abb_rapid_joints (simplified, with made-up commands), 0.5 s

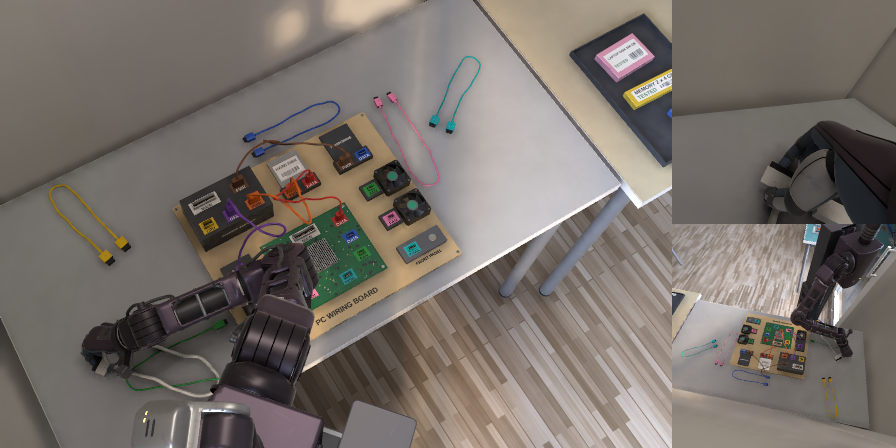R joints 6 44 -38 113 18 -51 61, 421 -133 14, 2 34 -94, 100 -7 0, 14, tips 13 21 104, 12 58 105, 6 37 54, -8 33 49, -18 33 45. Torso joints 728. Base. Camera -74 105 1583, 9 -39 -92, -95 -31 3
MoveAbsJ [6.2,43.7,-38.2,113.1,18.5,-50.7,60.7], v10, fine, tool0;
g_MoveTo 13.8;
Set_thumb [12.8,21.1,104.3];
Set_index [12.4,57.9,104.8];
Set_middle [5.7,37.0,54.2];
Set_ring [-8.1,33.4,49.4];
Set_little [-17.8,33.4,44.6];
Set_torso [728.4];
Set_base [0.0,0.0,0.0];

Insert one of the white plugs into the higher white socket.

MoveAbsJ [6.9,42.1,-38.6,112.9,17.6,-51.9,60.7], v20, fine, tool0;
g_MoveTo 0.0;
Set_thumb [13.8,32.9,101.4];
Set_index [14.4,45.9,101.8];
Set_middle [5.7,38.0,52.5];
Set_ring [-9.0,35.3,46.8];
Set_little [-18.1,35.3,43.0];
Set_base [-0.1,-0.1,0.0];
